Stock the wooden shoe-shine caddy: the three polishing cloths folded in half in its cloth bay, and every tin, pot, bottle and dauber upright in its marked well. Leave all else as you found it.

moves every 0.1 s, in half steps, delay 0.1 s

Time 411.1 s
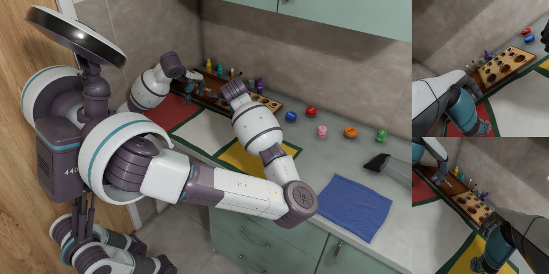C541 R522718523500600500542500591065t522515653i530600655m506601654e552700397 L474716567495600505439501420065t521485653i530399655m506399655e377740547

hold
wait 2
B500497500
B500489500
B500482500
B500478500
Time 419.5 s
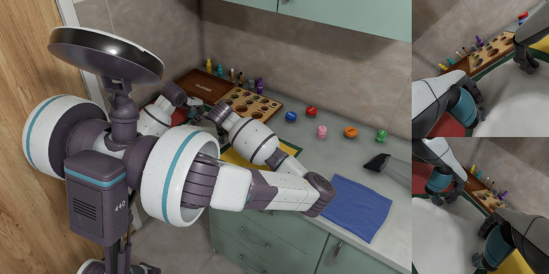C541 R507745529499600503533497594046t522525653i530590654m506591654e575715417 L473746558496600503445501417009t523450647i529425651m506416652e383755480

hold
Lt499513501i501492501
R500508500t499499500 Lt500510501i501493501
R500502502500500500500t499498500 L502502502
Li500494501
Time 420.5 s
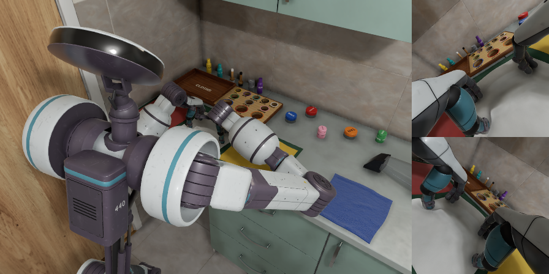C541 R507744529499600503533497594049t521524653i530592655m506592654e575715418 L473745559496600503445501417053t521480653i530404654m506408655e383755480

Rt500499500 Li500502500
Rt500504500i500496500m500496500 Lt500499500i500503500
R502504500t500505500i500495500m500495500 L500504500t500498500
R502504500502500500500i500495500m500495500 Li500502500
Rt500505500i500495500m500495500 Lt500497500
Rt500501500i500495500m500495500
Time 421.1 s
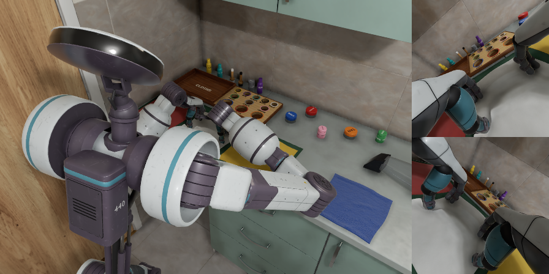C541 R507744529499600504533497594041t521525654i530587655m506587654e575715417 L473745558496600503445501417050t521478654i530408654m506408655e383755480

R502506502i500495500m500495500
Ri500495500m500495500 Lt500497499
Ri500495500m500495500
Ri500495500m500495500
Ri500495500m500495500
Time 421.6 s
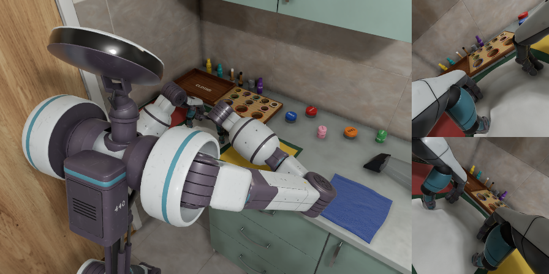C541 R507744529499600504533497594035t521525654i530579655m506580654e575715417 L473745558496600503445501417048t521476653i530408654m506408655e383755480

Rt500501500i500495500m500495500
Ri500495500m500495500
Ri500495500m500495500 Lt501499500m499499499
Ri500495500m500495500
Ri500494500m500495500 Lt501500500
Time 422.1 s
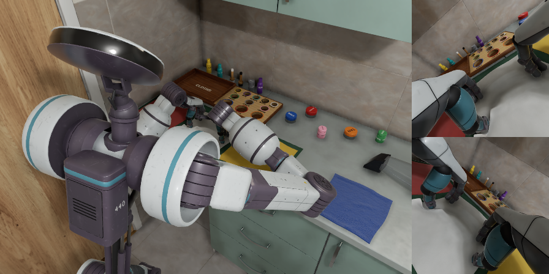C541 R507744529499600504533497594026t521525654i529571655m506571655e575715417 L473745558496600503445501417047t521475653i530408654m505408654e383755480

Ri500494500m500495500
Ri500494500m500495500
Ri500494500m500495500 Lt500500501
Ri500494499m500495500 Li500499501
Rt500509499i500497499m500499499
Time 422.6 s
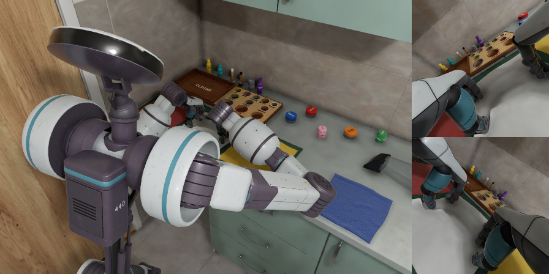C541 R507744529499600504533497594019t521525654i530564655m506564655e575715417 L473745558496600503445501417048t521475653i530408654m505407654e383755480

Rt501519497i500491497m500496498 Lt500501500
Rt500506500i500499500m500498500
R502504502t501514498i500494498m500496499
Rt502523494i499487495m501492497 Li500499499
Rt500504500i500503501m500500501
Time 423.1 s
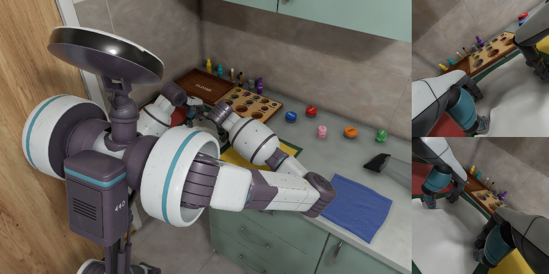C541 R507745529499600504533497594000t522540652i530554652m506558653e575715417 L473745558497600503445501417048t521476653i530408655m505407654e383755480

Rt499502501 Lt500501500
Rt500502502
Rt500503501
Rt500505500 Li500501500
R502502500t500506500 L500502500
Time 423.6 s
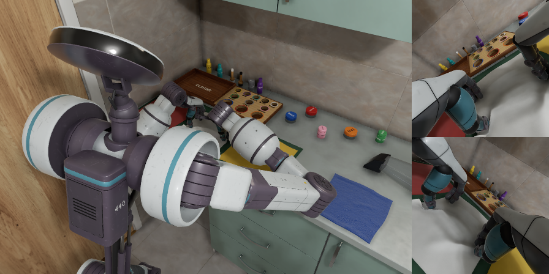C541 R507744529499600504533496594000t522543653i530561654m506560655e575715417 L473745558496600503445501417048t521476653i530407654m505407654e383755480

Rt499506500 L500500500
Rt499507500
Rt500508498i500496499m500498499 Lt500502500
Rt502522492i499486494m500493496 Lt500501500
Rt504535484i498477489m501489493
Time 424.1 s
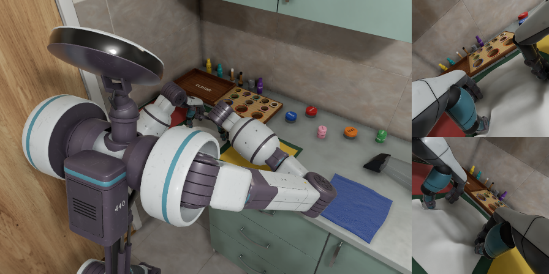C541 R507744529499600504533496594000t522547654i530561654m506560654e575715417 L473745558496600503445501417049t521477653i530408654m505407654e383755480

Rt505538482i498475488m501489493 Lt500499500
hold
hold
Rm502495497
hold
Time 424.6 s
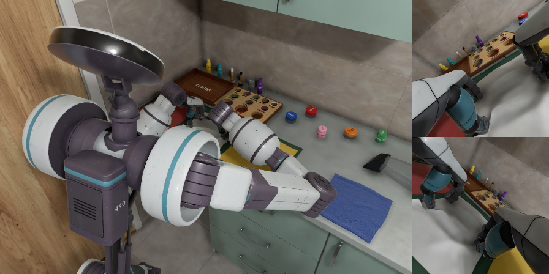C541 R507744529499600504533496594000t520551653i531560654m506554651e575715417 L473745558496600503445501417048t521476653i530408654m505407654e383755480

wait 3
Lt500502500i500498501m501498501
Lt500503500i500497501
Li500497500
Lm500499500
Lt500498500i500503500m500502500
Lt500494500i500505500m500506500
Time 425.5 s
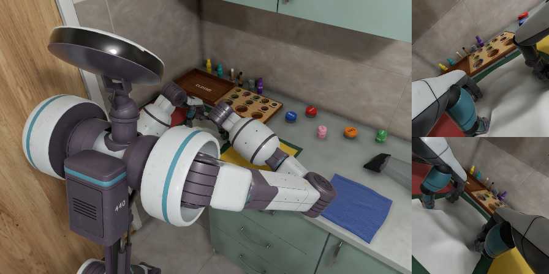C541 R507745529499600504533496594000t522550653i531560654m508555651e575715417 L473745558496600503445501417053t521479653i530405654m506405655e383755480

hold
Lt500495500i500506500m500506500
Lt500496500i500505500m500506500
Lt500496500i500505500m500506500
Lt500496500i500506500m500506500
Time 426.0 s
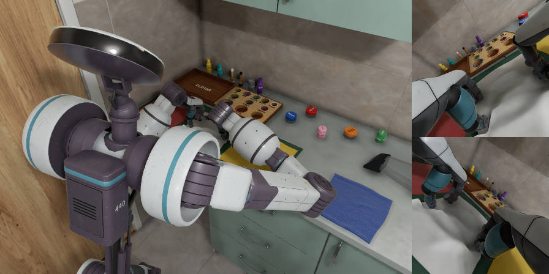C541 R507745529499600504533496594000t522550653i531560654m508555651e575715417 L473745558496600503445501417037t521472653i530414655m506415655e383755480

Lt500495500i500505500m500506500
Lt500495500i500506500m500506500
Lt500495500i500506500m500506500
Lt500495500i500506500m500506500
Lt500495500i500507500m500506500
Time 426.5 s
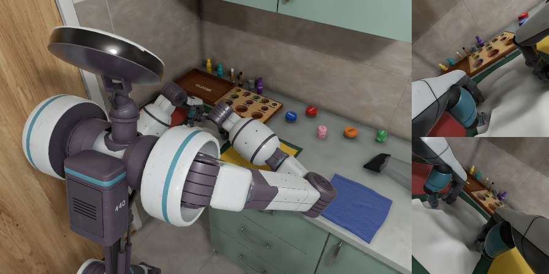C541 R507745529499600504533496594000t522551653i531560654m508555651e575715417 L473745558496600503445501417024t521466653i530420655m506423655e383755480

Lt500495500i500508500m500506500
L500502500t500494500i500508499m500506500
Lt500494500i500510499m500506500
Lt500494500i500509499m500506500
Lt500494499i500508499m500506499
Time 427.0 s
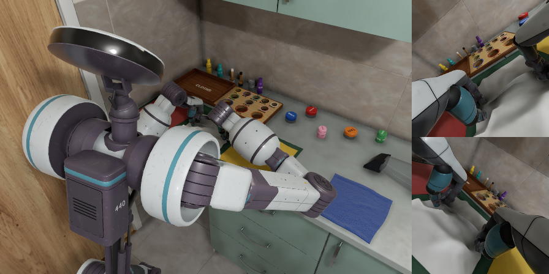C541 R507745529499600504533496594000t522551653i531561654m508555651e575715417 L473745559497600503445501417006t522458654i530430656m506434655e383755480

Lt500494500i500508499m500506500
Lt500494500i500508499
Li500504499
Lt499493499i500501499m500501499
Lt499492499
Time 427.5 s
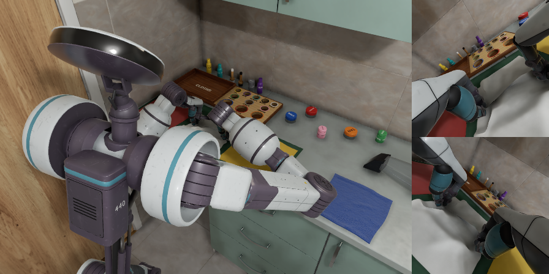C541 R507745529499600504533496594000t522551653i531561654m508555651e575715417 L473745558496600503445501417000t522453654i530439654m506439655e383755480

Lt500492498i500504499m500503499
Lt502478492i499513495m500507497
Lt504465484i498522490m501512494
Lt505460480i498525487m501513492
Lt505462481
hold
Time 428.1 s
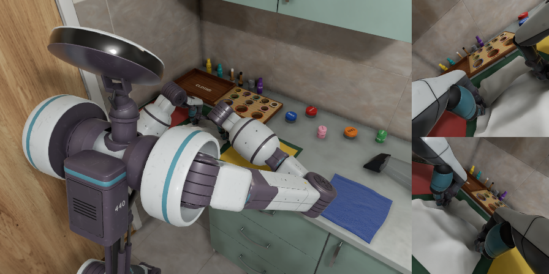C541 R507745529499600504533496594000t522551653i531561654m508555651e575715417 L473745558496600503445501417000t521449653i530439654m507441654e383755480

Lm497511493
hold
hold
hold
R500496500 L500496500
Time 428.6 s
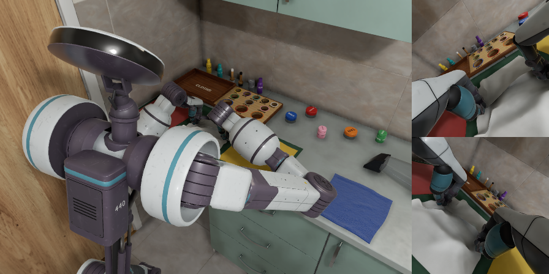C541 R507745529499600504533496594000t522551653i531561654m508555651e575715417 L473745558496600503445501417000t520448653i530438655m506442653e383755480

R500492500 L500490500
R500486500 L500486500
R498484500 L500484500
R498482502 L500482500i498526487
R500482502 L500482500
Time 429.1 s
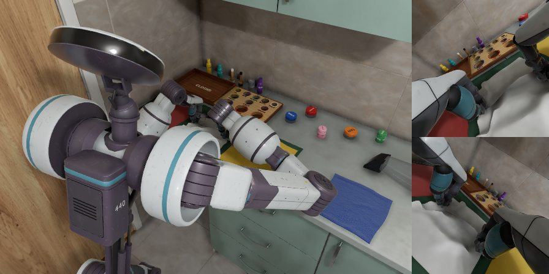C541 R507742529499600504533496594000t522551653i531561654m508555651e575714418 L473742558496600503445501417000t520448653i530438655m506442653e384754482

R502480500 L500482502
R500482500 L500484502t501501500i500499500m500494501
R500482500t501507498i499498498m498507502 L500484500i499498500
R500484500 L500484500
R500484500t500508497 L500484500t502487495i499508496m500501499
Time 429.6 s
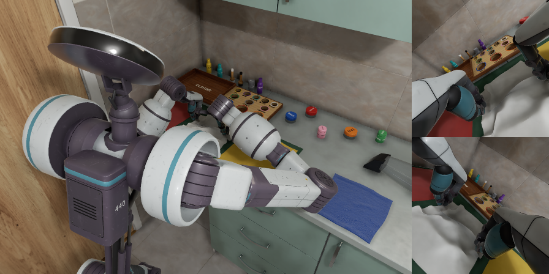C541 R507737529499600504533496594000t522551653i531562655m508556652e576712419 L473738559496600503445501417000t521449653i530436655m506439653e385753484

R500488500t501516493i499488495m499501500 L500488500t503483494i500511495m500504498
Rt501513495i499489496 Lt502487496i500508497m500503499
Rt500505498i500494498m500503501 Lt502495498i500503499m500501500
Rt500497500i500499500m499505503 Lt501499500i500501500m500499501
Lt501500499i500500499
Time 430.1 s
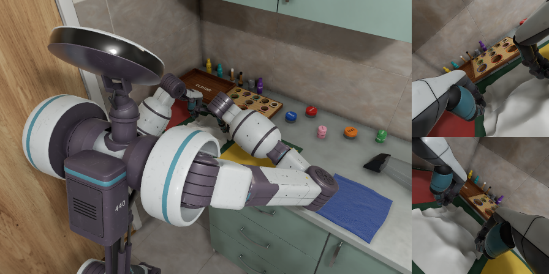C541 R507735529499600504533496594000t521553652i531565655m506559652e576711420 L473735559496600503445501417000t520448652i531435655m506437654e386752485

Rt499498500i500500499 Lt501499499i500501499
Rm500501500
Rt501509496i500494497m501498498
R503500507500500498500t503522491i499486494m501493496 L502500502502500498500t501498500
R510500514502500498500t505532484i498478489m501489494 L503500505505500497500
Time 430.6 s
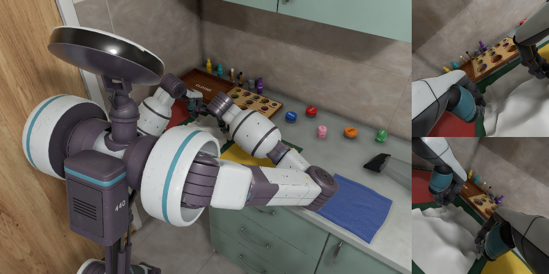C541 R507735529499600504533496594000t520550652i531564654m505563654e576711420 L473735559496600503445501417000t520449652i531435654m506437654e386752485

R516502523504500499500t504524489i498484493m501492496 L506502509509500496500
R521502530507500497500t503515493i499489495m501496498 L508502514511500494500m500501499
R520504534509500498500t503507497i500494498m501499500 L508504514512500492500t501498499
R520506532509500498500t501499500i497501501m500501501e496506499 L508506514512502492500
R519508530507500497500t500494501i498504502m500502501 L508510512512502492500
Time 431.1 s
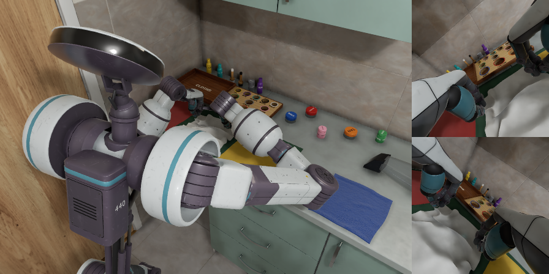C541 R512735537501600509533491594000t519554650i533562653m505562653e576711421 L475736562502599512445511417000t520449652i531435654m506437654e384754482

R517508528506500499500m500502501 L508508514509500494500
R516510523504500499500t500496501i500502501 L508510514507500493500
R517512519504500499500i500501500 L508512512507500495500
R511514516t502513496i499491496m501495498 L506516509505500497500
R510514512t504527489i498482491m501491495 L506514509
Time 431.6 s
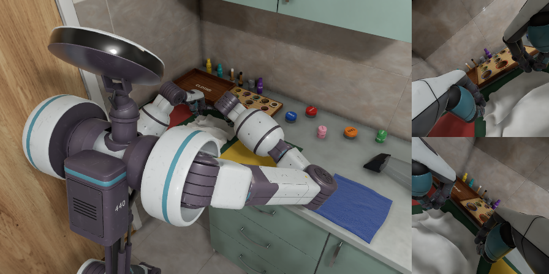C541 R517738544503599513533487593000t519549651i532565655m505564654e576711421 L477739566507598519445520419000t520449652i531435654m506437654e382755479

R508520510t505532485i498479489m501489494 L506520509t501497500
R507526507t504522490i498486493m501493496 L506526509
R503528505t503513494i498492496m501495497 L505528507
R502522502t503505498i501495499m501498499 L503524505
R502514502t501498500i498502501m499500500 L503514505
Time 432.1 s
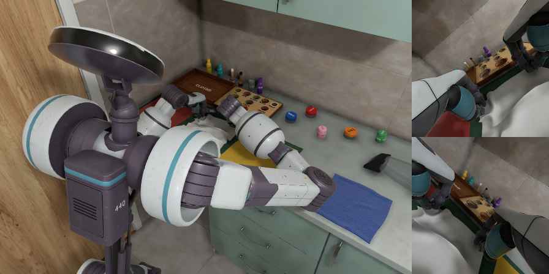C541 R518743546503599513533487593000t519557649i534560653m505563654e575713421 L479744568507598520445520419000t520448653i531435654m506437654e382756478

R504506503t500492502i499505502m500502501 L505508507t502491497i499511498m500507499
R507502505t501501500i498495499m500495500 L508508512t504477490i498520493m501511496
R511502506t503516494i498485494m501490497 L511508518t506465483i497528488m501514494
R513502507t505530486i497475488m502486494 L512508521t506464482i497525487m502512493
R513504507t505530486 L514508521t507464483i496522489
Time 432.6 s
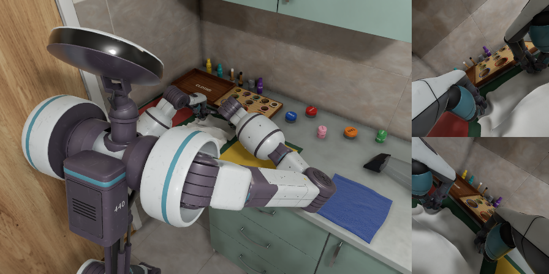C541 R519745547503599514533486593000t519553650i533561654m504560654e575713420 L480745570507598520445521419000t519448653i532441654m505441654e383756479

R513502509t506527487i495481490 L514506521
R513502509t508527487i499478489 L514506521i498524488
R513504509i500477489 L514506521
R513502509 L514506523
R513502509t508527487 L514506521
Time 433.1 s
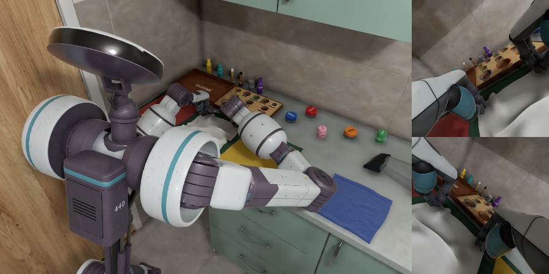C541 R522745548503599514533486593000t517557649i529560654m504559654e576712420 L484745575507598520445520419000t520447652i531439654m509439654e387754482

R513504509i499476488 L514506521
R513502509 L514506521
R513502509 L514506521
R511504508 L513506517
R509502506 L510506514
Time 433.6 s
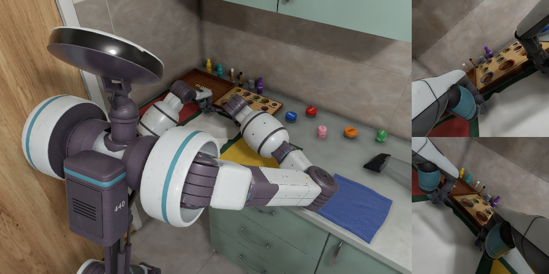C541 R525745550503599513533486593000t517557649i530560654m504559654e576711420 L487745580507598520445520419000t520447652i531439654m509439654e391752486

R506496503t507522491i499481491m503491495 L506500509t505471487i498521490m498510494
R502488500t508526489i498478489m503490494 L503490505498500502500t506467484i497524488m498512493
R496476497t508522491i499481491m503491495e500498502 L500476498495500503500t505471487i498520490m499510494
R493466493498500500500t506510497i499491496m502498497 L497464493495500505500t504484494i499510495m500504497
R492470490t504495502i500504500m502504499 L494468491493500505500t503500500i500497500m500495500
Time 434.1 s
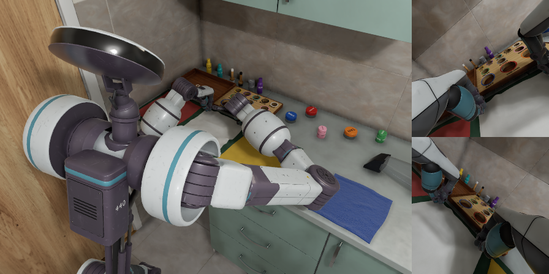C541 R526742550503599514533486593000t517558650i531560654m503560655e577710420 L489743581506598518445518418000t519447652i531440654m506440654e393750488

R490482490498500502500t504489503i501509501m500507500 L494480489493500505500t502506501i500490502m499493501
R490492488t503490502m501505500 L494492489493500505500i500495500m499494501
R490496488496500501500t502488503m500504501 L494498487493500505500t501507501i500496500
R488496488t501493501i500503500m501504500 L490496486493498505500t500504500i500498499m500497500
R486498487498500502500t500496501i500502500 L491498484t500503500
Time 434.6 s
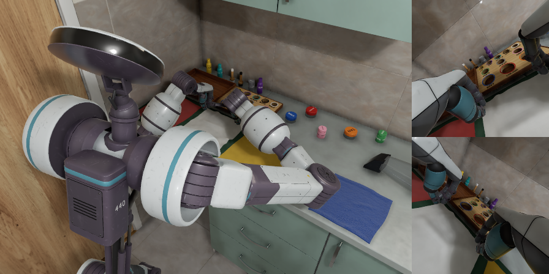C541 R523737547502599511533489594001t520548652i531570655m505568655e577709421 L486738578502599511444510417001t521453653i531431655m505432655e394748491

R487498485498500502500t501496501i499504500m500504500 L491498484495500503500t500503500i500497500m500496500
R487498485496500501500m500503500 L489500482495500503500t501502500i499498500m500498500
R487498485t501497500i499503499m500503500 L489498484495500503500t501503500i499497500m500496500
R487500485 L487500481495500503500
R487500483498500502500t500498500i500502500m501502500 L487500481495500503500t500503500i500497500m500497500
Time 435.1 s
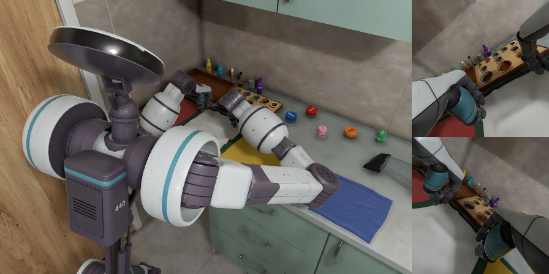C541 R520737543501600509533491594010t521543653i530573655m505573655e577709421 L484737573499600508445506417008t521456653i530428655m506428655e394749491

R485500483496500501500 L486500479495500503500
R483500482t500496500i500503500m500504500 L486500477t500503500i500497500m500497500
R483500482496500499500t500497500m500503500 L484500477498500502500i500497500
R483500481496500501500t500497500i500502500m500503500 L482500476498500502500t500503500i500497500m500497500
R481498480i500502500m500501500 L484498477498500502500
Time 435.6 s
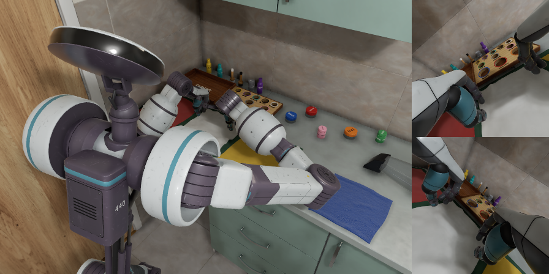C541 R516737538501600507533494594018t521539653i530577654m506577655e577709421 L480737567497600505445503417016t521460653i530424655m506424655e391750488

R481500480t500497500i500503500m500503500 L484502477t500503500i500497500m500497500
R483500482498500502500i500503500 L486500479498500502500
R488502488t500497500i500503500m500503500 L487500481t500503500i500497500m500497500
R490500490t501495500i500505500m500505500 L489500486t500506500i500495500m500494500
R493500493t501492500i500508500m500508500 L494502491t500509500i500492500m500491500
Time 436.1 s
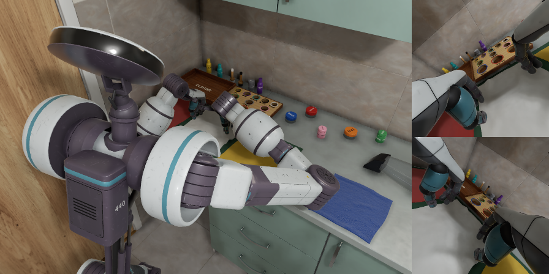C541 R511736533499600505534496594025t521536653i530580655m506580655e577710420 L476737561496600504445501417023t521464653i530420655m505420655e388752486

R496500497t500489500i500510500m500510500e496506501 Lt500511500i500489500m500489500
Rt500489500i500511500m500511500e496506501 L500500500t500511500i500489500m500489500
Rt500489500i500511500m500511500 Lt501511500i500489500m500490500
Ri500507500m500507500
hold
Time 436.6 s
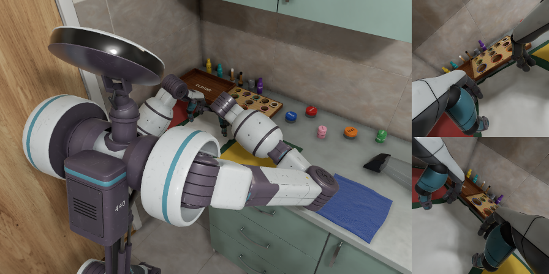C541 R510736533499600505534496594052t521522653i530595655m506595655e576711420 L475737560496600504445501417053t521478653i530406655m505405655e387752485

Lt500501500
hold
R500506500 L500506500
R498512498 L500512498
R498516498 L500516498500500498500
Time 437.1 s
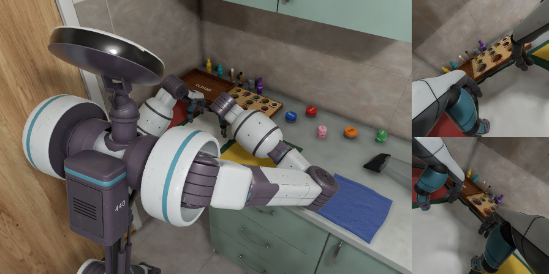C541 R510738532499600504534496594060t521518653i530598654m506598655e576711420 L475739560496600503445501417060t522482653i530402655m505402655e387753484

R496516499 L500518498
R496518499 L498520500500500498500
R496520497 L498520500
R498520498 L498520498498500498500
R498520498 L500518498
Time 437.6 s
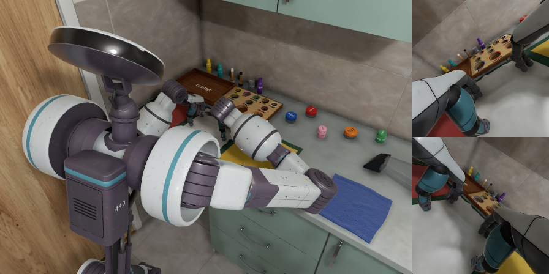C541 R509742532499600505534496594060t521518653i530598654m506598655e576713419 L474743560498600504445502417060t522482653i530402655m505402655e385754482

R498516498 L500516498500500498500
R498512500 L500512498
R498508500 L500508500
hold
hold
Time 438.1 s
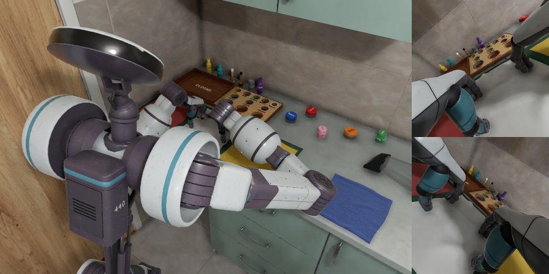C541 R509744532499600504534496594059t521519653i530598654m506598655e575714418 L475745559499600503445502417059t521481653i530402655m505402655e384755480

Rt501500500m500499500 Lm500501500
Rt501504500i500496500m500496500 Lt500496501i500504500m500504500
Rt501505500i500495500m500495500 Lt500495500i500505500m500506500
Ri500495500m500495500 Li500505500
Ri500495500m500495500 Lt500495500i500505500m500506500
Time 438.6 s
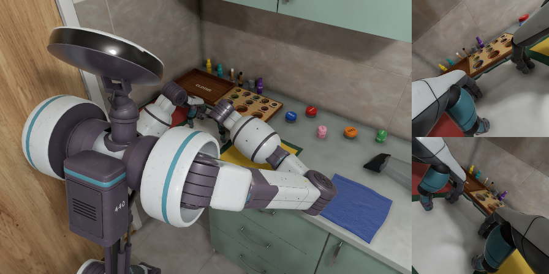C541 R509744531499600504533497594053t520520653i530594655m506594655e575714418 L475745559498600503445501417054t521480653i530406655m505406655e385755480

Rt501504500i500495500m500495500 Li500505500m500506500
Ri500495500m500495500 Li500505500m500506500
Rt501505500i500495500m500495500 Lt500494500i500505500m500506500
Ri500495500m500494500 Li500505500m500506500
Rt501506500i500495500m500495500 Lt500493500i500505500m500506500
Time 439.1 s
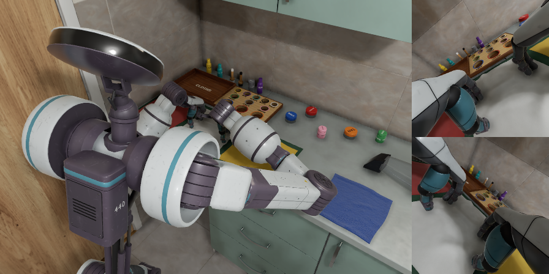C541 R509744531499600504534497594044t520521653i530586655m506585655e575714418 L474745559498600503445501417044t521479654i530414655m505416655e385755480

Rt501501500i500495500m500494500 Li500505500m500506500
Ri500495500m500494500 Lt500497500i500505500m500506500
Ri500495500m500494500 Li500505500m500506500
Ri500495500m500494500 Li500505500m500506500
Ri500495500m500494500 Li500505500m500506500
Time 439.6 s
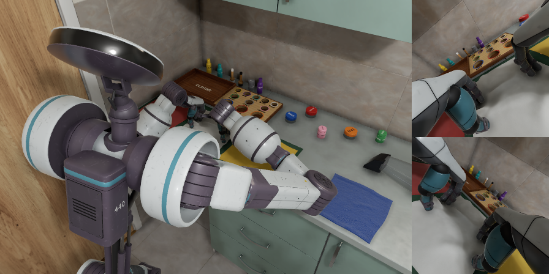C541 R509744531499600504534497594038t520520653i530579655m506577655e575714418 L475745559498600503445501417037t521480654i530420655m506424655e385755480

Ri500495500m500494500 Li500506500m500506500
Ri500495500m500494500 Li500506500m500506500
Ri500495500m500494500 Li500506499m500506499
Ri500495500m500494500 Li500506499m500506499
Ri500495500m500494499 Li500505500m500506500
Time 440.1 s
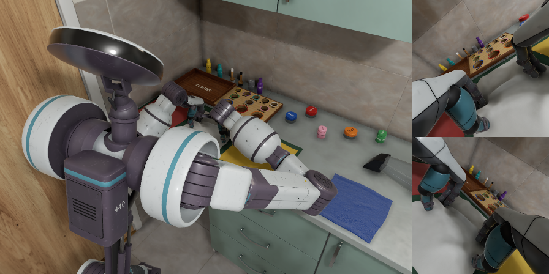C541 R509744531499600504534497594028t520521653i530571655m506567655e575714418 L475745559499600503445501417027t521480654i530429654m505435654e385755480

Ri500494500m500494499 Lm500505500
Ri500494500m500495500 Li500504500
Ri500494499 Li500506500
Rt501507500i500497499m500500499
Rt502523497i499490496m500495497 Li500506499
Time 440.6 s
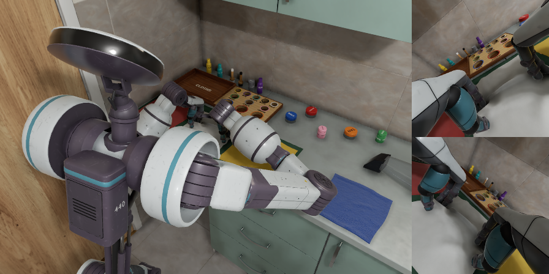C541 R509744531499600504534497594021t520521653i530563654m506561655e575714418 L475745559499600503445501417022t521480654i530435655m505439654e385755480

Rt503536492i499483492m501491495 Lt502475496i500510496m501505498
Rt505544487i499478489m501488494 Lt503461491i499517492m501509495
Rt500497501i500508503m500503502 Lt504452486i499521489m501511494
Rt501511498i499500500m500500501
Rt503524493i499490496m501497499 Lt504467488i499518491
